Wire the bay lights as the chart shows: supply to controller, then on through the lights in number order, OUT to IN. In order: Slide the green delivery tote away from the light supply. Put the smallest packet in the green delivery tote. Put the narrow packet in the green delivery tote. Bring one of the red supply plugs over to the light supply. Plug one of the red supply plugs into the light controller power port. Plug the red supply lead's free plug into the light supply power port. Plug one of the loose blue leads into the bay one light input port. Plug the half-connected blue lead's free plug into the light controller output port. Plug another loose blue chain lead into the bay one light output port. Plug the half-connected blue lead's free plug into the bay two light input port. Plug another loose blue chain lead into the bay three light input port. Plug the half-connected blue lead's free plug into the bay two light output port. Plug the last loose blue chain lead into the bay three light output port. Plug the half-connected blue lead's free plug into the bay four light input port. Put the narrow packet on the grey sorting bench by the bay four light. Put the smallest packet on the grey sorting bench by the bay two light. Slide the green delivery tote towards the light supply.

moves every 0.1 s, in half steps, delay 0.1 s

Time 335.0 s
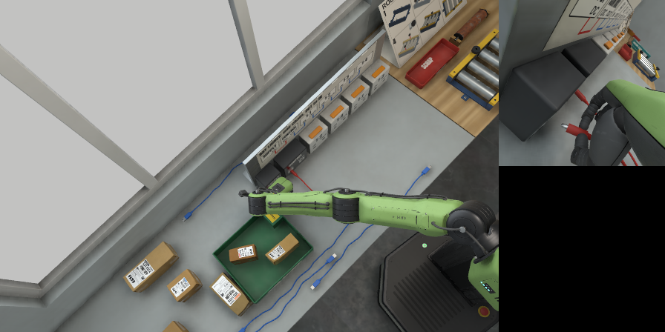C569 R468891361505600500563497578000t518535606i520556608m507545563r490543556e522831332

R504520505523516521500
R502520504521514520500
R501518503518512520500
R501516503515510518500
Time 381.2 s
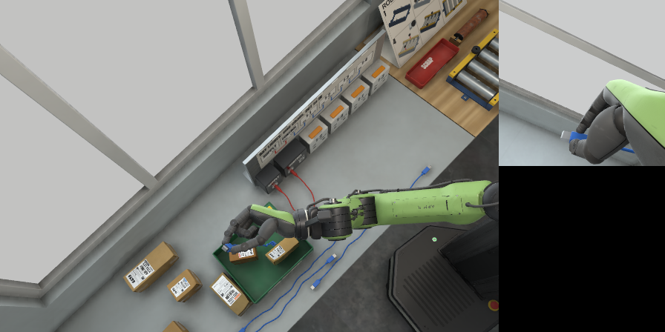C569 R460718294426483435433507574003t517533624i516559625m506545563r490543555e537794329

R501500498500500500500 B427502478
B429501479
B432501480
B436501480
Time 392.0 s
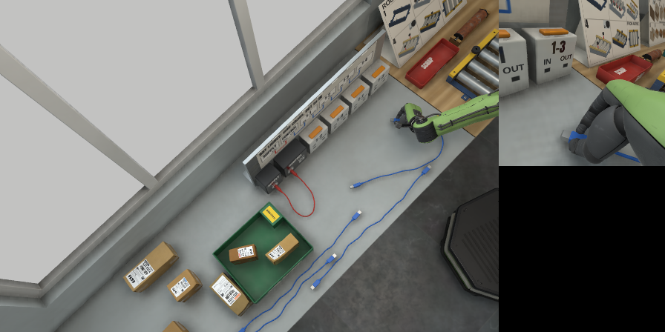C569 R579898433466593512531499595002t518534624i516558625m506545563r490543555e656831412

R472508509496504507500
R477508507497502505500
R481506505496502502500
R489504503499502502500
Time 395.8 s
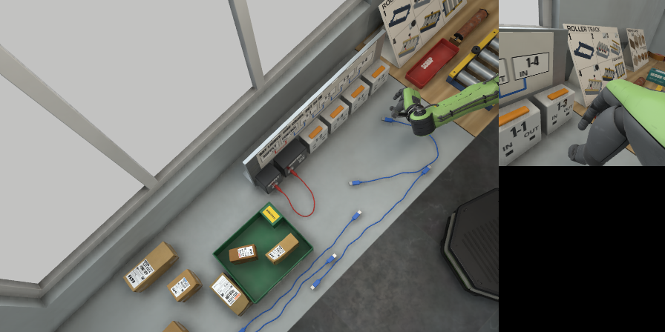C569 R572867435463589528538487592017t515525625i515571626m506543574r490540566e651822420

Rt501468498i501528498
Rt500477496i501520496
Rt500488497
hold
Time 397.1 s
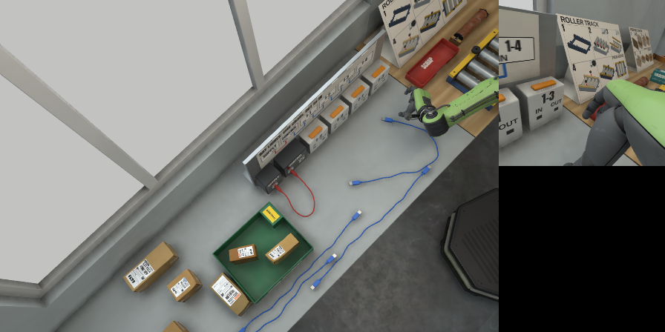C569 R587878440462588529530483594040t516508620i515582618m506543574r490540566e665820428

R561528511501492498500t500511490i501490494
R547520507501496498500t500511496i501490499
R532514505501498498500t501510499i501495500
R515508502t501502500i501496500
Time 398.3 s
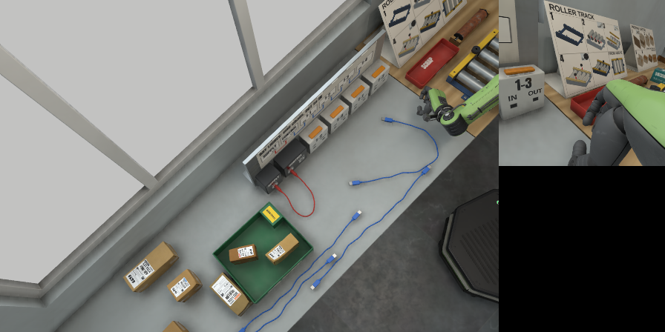C569 R595884440461588528526482595011t517528606i518564607m506543574r490540566e664816429

Rt500498501m500500501r500500501 B545500501
B534500500
R507498504 B517500500
hold
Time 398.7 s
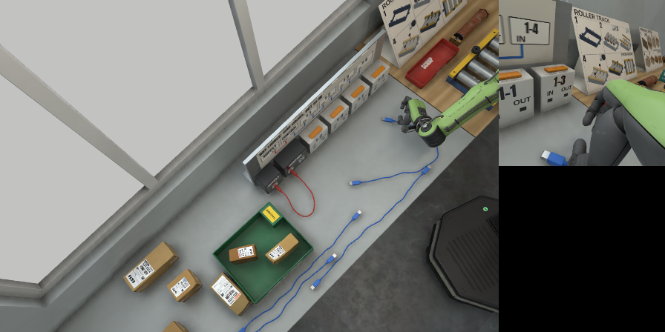C569 R578884432462588528525481595013t517527606i518566607m506543574r490540566e651816423

hold
hold
hold
hold
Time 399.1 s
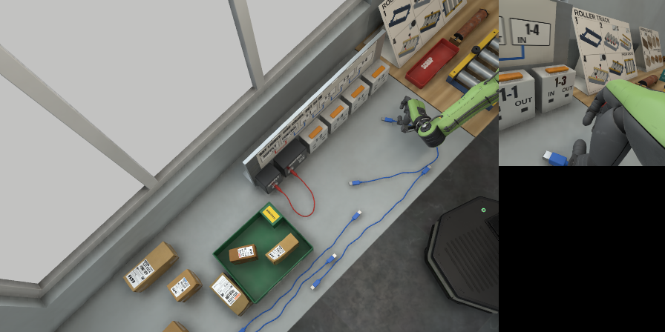C569 R579884433462588528525481595013t517527607i518566607m506543574r490540566e651816423

hold
hold
R496516502496500502500
R488536504491500504500
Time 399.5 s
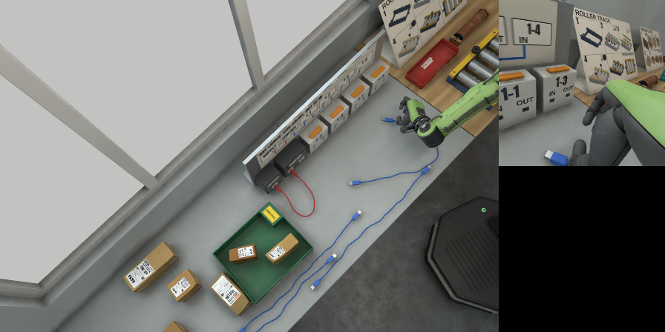C569 R579884433462588528525481595013t517527607i518566607m506543574r490540566e651817422

R484550504487502506500
R483554506486502508500
R484554507485502510500
R485552505486502508500
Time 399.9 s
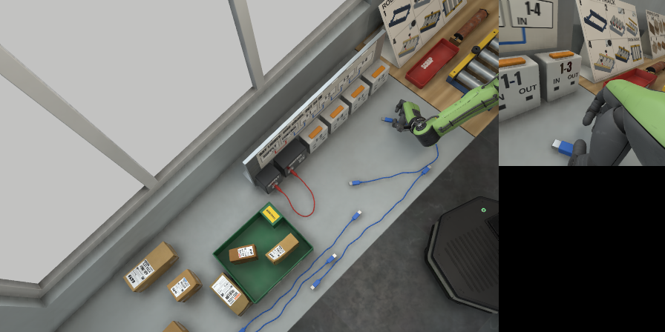C569 R575895434458589520527492596013t517527607i518566607m506543574r490540566e651822418

R489544503488500504500
R492534502492500502500
R495524501
R496518500497502498500
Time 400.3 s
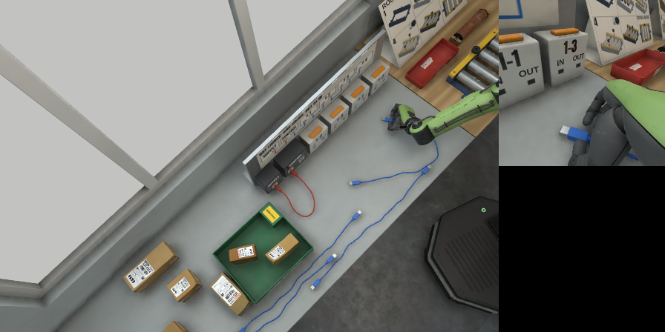C569 R573903435455588513528500596013t517527607i518566607m506543574r490540566e650826415

hold
R500502500500500500500
hold
hold
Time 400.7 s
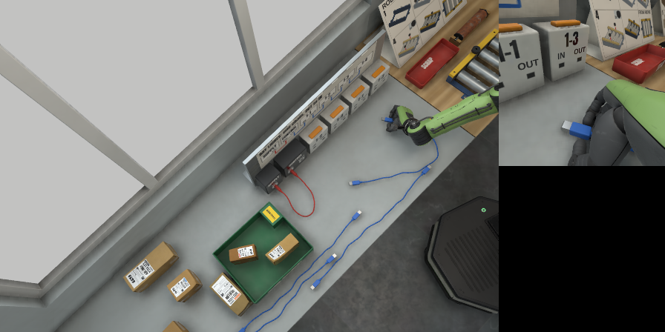C569 R573905435456589513528500596013t517527607i518566607m506543574r490540566e650827414

Rt500504500i500496501
Rt500505500
R500500500i500495500
Rt500503500i501494500
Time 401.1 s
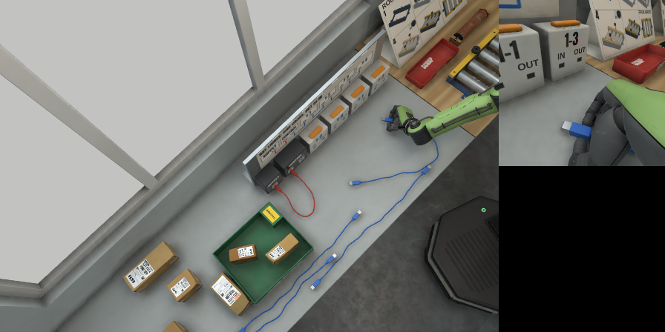C569 R573905435456589513528500596007t517531607i518563608m506543574r490540566e650826414

Ri501494500
Ri500499500
Rt501501498i501497497
Rt501505497i501494496m500500497r500500497
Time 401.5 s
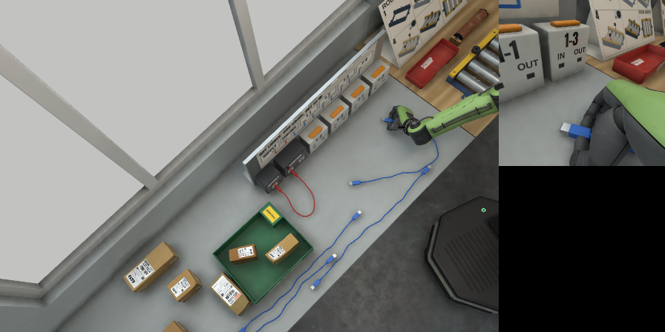C569 R573905435456589513528500596004t517532607i518559609m506543574r490540566e650826414

Rt501508496i502491495
Ri501492496m500500497r500500497
R500498500t501509496i502490495m500500497r500500497
R500486500502500501500m500500497
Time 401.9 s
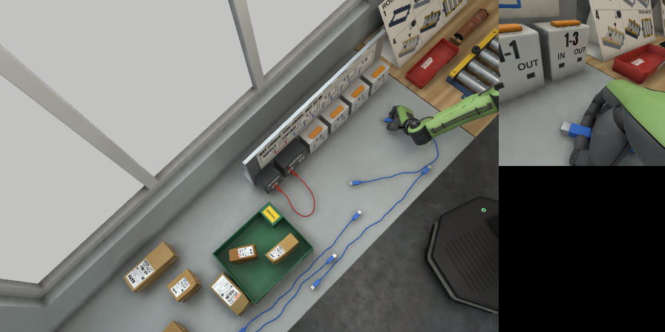C569 R573905435456589513528500596003t518533606i518559608m507543570r490540562e650826414

R500474500504500505500m500500497r500500497
R496468500504506505500m500500497r500501497
R487470502506512501500
R473468502507522500500m500500497r500501498
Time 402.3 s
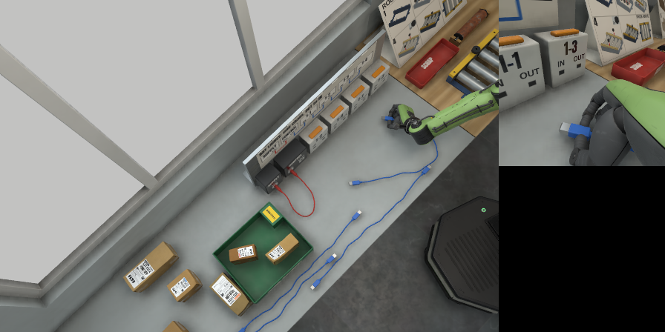C569 R572900435454587516531499595003t518533606i520559608m507543566r490541559e649825415

R465466505507530497500
R462466501506534494500
R467466501504534493500m500501499r500501499
R474466501501530494500
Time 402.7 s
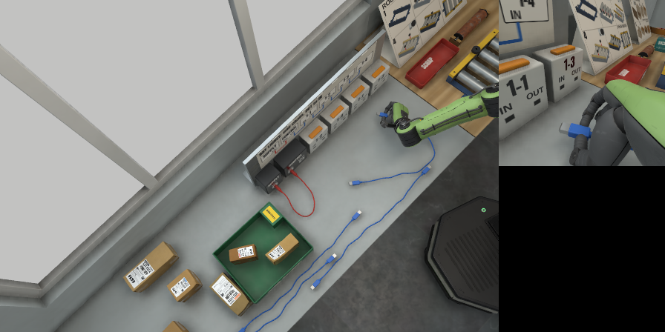C569 R565893436461588529550494587003t518533606i520559608m507543564r490542557e638828408

R481468500500526496500
R486474501500520496500
R491482499499514497500
R496490500
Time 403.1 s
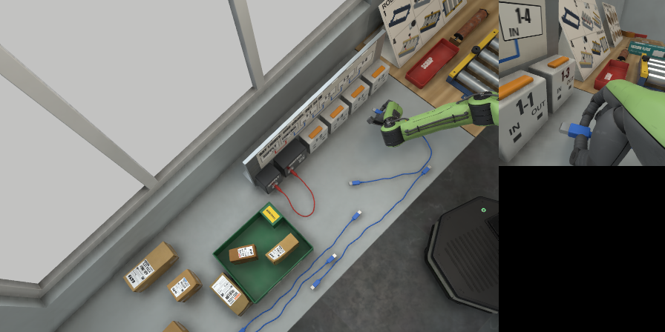C569 R562888436470589535563491577003t518533606i520559608m507544563r490542556e630827404

hold
hold
B504500499
B516500494
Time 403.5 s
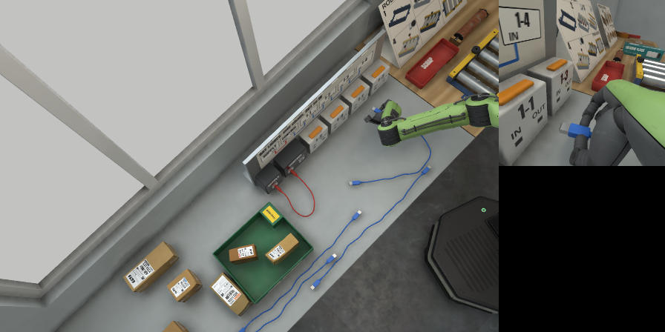C569 R561887436471589536565491576003t518533606i520559608m507544563r490542556e629827404

B533500487
B546499482
B552499479
B550499480
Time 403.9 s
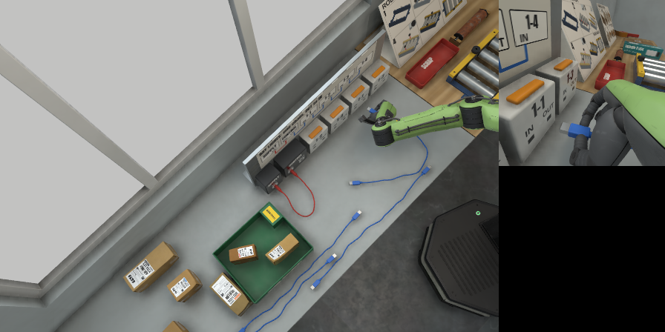C569 R553887436472589537567491573003t518533606i520559608m507544563r490542556e618827400

R502498501500500500500 B541499485
B525500491
hold
hold
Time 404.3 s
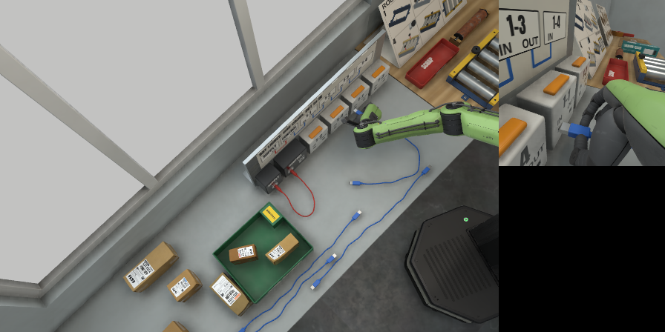C569 R543887435474589538570491571003t518533606i520559608m507544563r490542556e609827398

R506498501
hold
hold
hold
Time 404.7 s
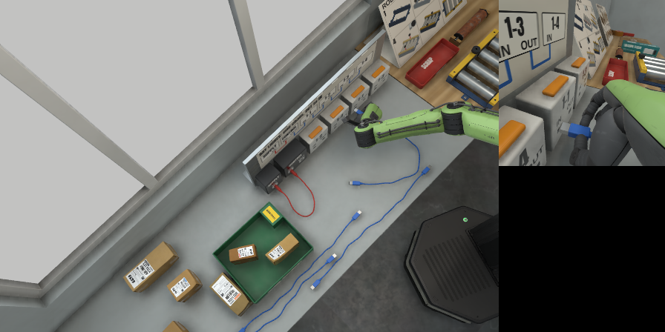C569 R544887435473589538570491571003t518533606i520559608m507544563r490542556e610827398

hold
hold
R508512507499504502500
R511528513499508502500
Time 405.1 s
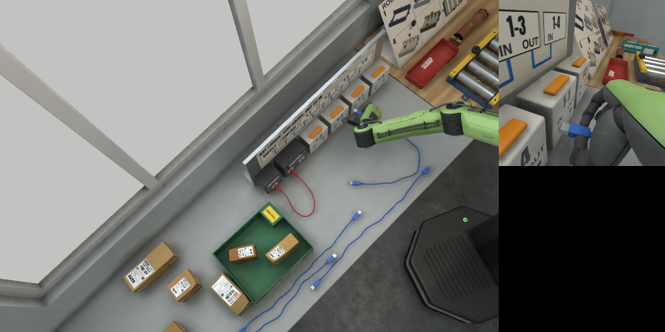C569 R544887436473589538570491571003t518533606i520559608m507544563r490542556e610827398

R515536518500510504500
R515536518500508504500
R513532517500508504500
R508526514498506503500
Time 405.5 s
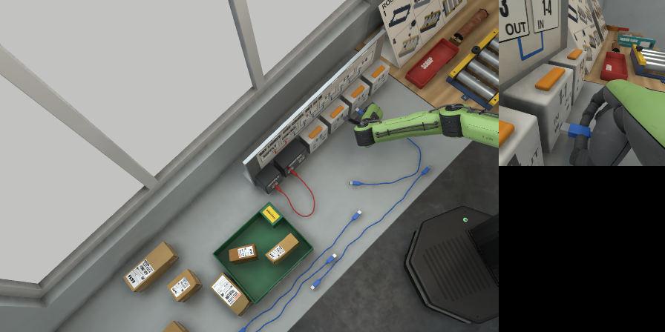C569 R547894439474588539575493566003t518533606i520559608m507544563r490542556e609828396

R501518510
R499512506
hold
R500502500500500500500t502508496m500501499r500501499
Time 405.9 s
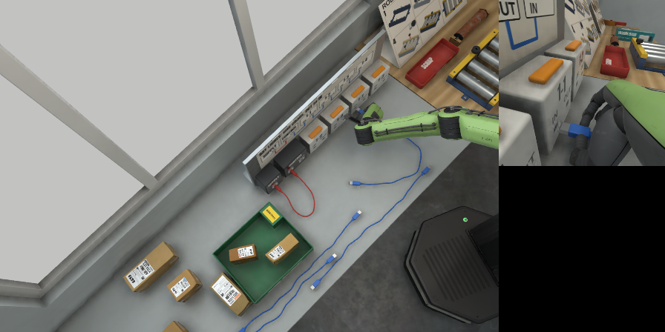C569 R548898441473588538576495565003t518533606i520559608m507544563r490542556e608829395

hold
hold
hold
hold
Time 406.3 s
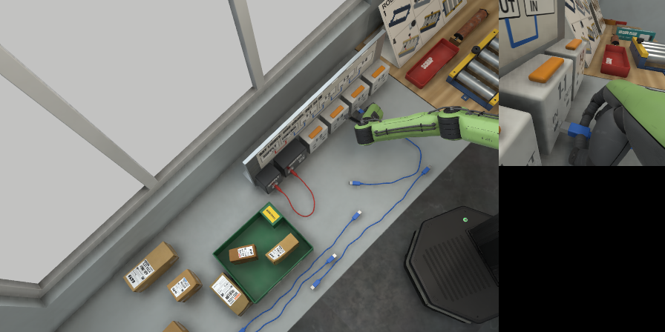C569 R548898441473588538576495565004t519533606i520559608m507545562r490543555e608829395

R497500501498496496500
R496500502498494492500
R495498504497496493500
R495498504
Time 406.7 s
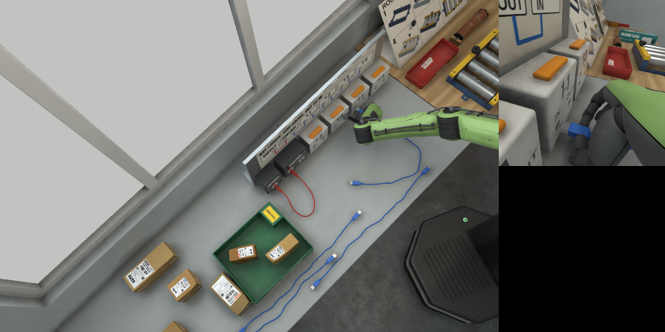C569 R547898442475590536574494567004t519533606i520559608m507545562r490543555e606828394

R495498504
R496500502
R495500504
R495500504
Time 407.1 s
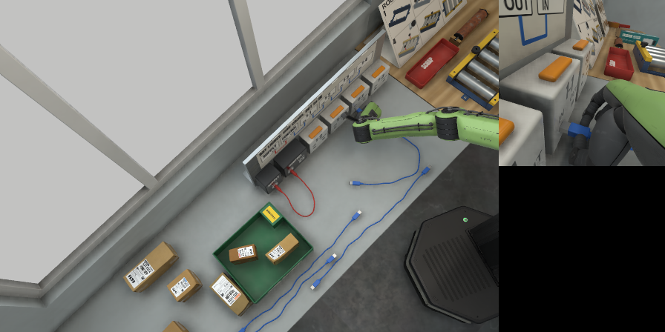C569 R546898442475590535574494567004t519533606i520559608m507545562r490543555e605828394

R495498504500498500500
R495498504
R495500504500500500500
hold
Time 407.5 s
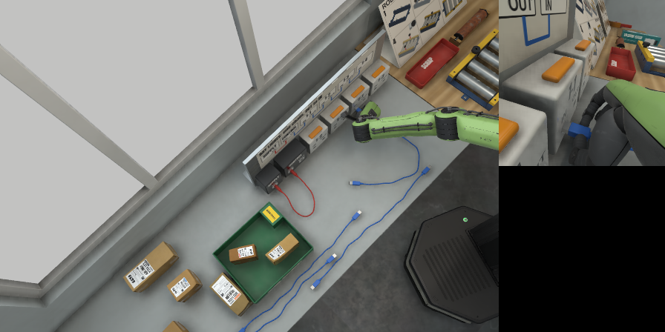C569 R546898443475590535574494567004t519533606i520559608m507545562r490543555e605828394

hold
hold
hold
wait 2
Rt502510496i501488493m500500501r500500501
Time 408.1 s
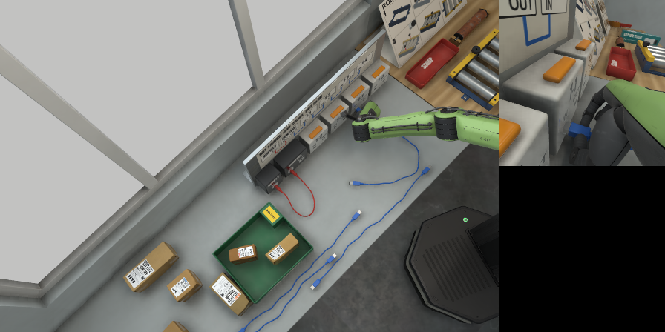C569 R546898443475590535574494567003t519533606i520558608m507545562r490543555e604828394

Rt502516491i502482488
Rt502519489i503480486
R497498501500500500500t503520488i504479485
R496500502
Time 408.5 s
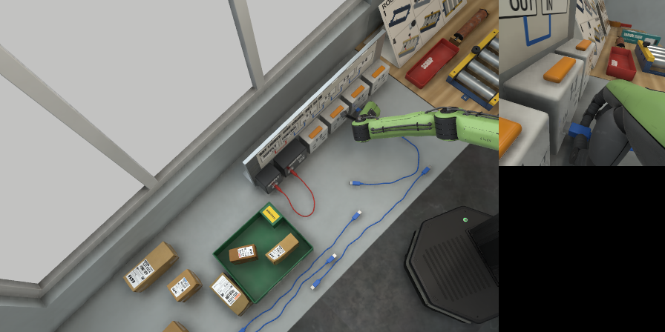C569 R545898443475590535574495567004t518533606i519559608m507545563r490543556e604827394

R494500506t503521488m500500499r500500499
R493500508
R493500508499500502500
R492500509
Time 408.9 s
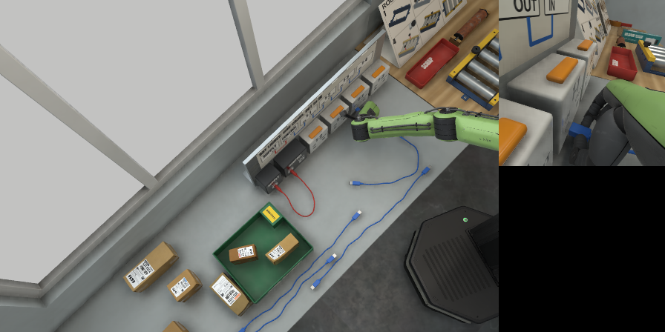C569 R545898443475590534574495567004t519533606i518559608m507545562r490543555e603827393

R489500510497500501500
R488500512
R487498513
R486498515
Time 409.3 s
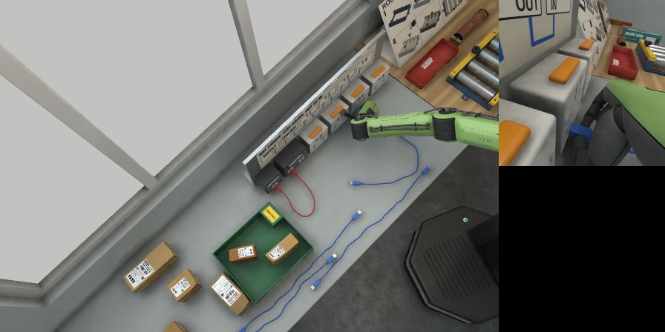C569 R544898444475591534574496567004t518533606i518559608m507545562r490543555e602827393

R487500513
R486498512499498502500
R486500512
Rt504521487i505478485
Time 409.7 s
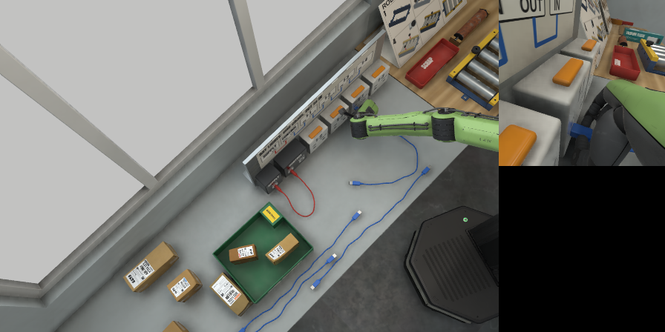C569 R544898445474591533574496568004t516534606i518559609m507545562r490543555e601826393

R484498511499500502500
R487500511
hold
hold
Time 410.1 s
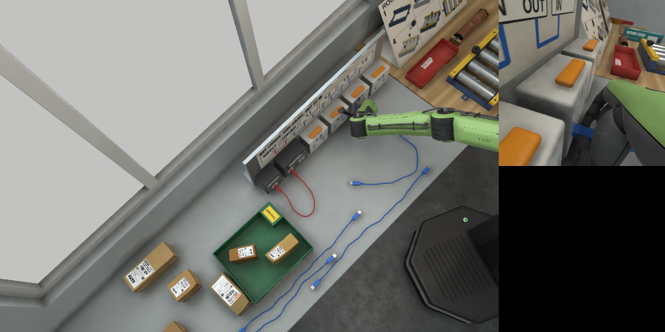C569 R543898445474591533574497567004t515534606i518559609m507545562r490543555e600826393

R493500508
R497500505500498500500
R499500502501500498500
R501500498
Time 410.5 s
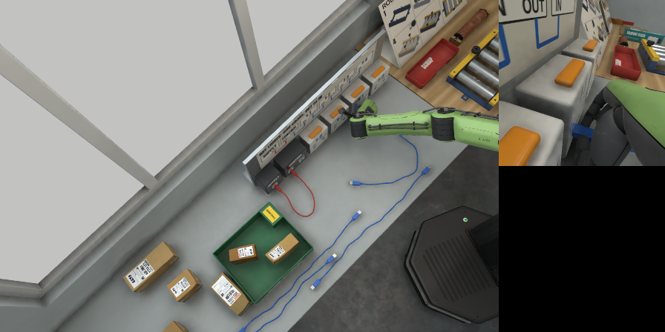C569 R543898445474591533574496567004t515534606i518559609m507545562r490543555e601826393

R502500497
R505500496
R505502496500500500500
hold
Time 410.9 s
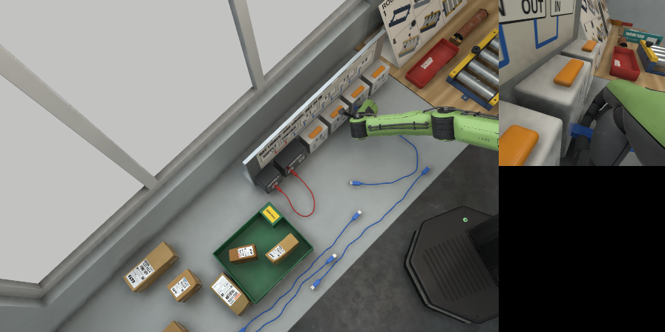C569 R544898445475591534574495567004t517533606i518559609m507545562r490543555e602826393

hold
Rt502516491i503483489
R502500497500500500500t501506497i501494497
Rt500499500i500501500
Rt499497500i499502500
Rt499496501i499503500
Rt500495500i500504499
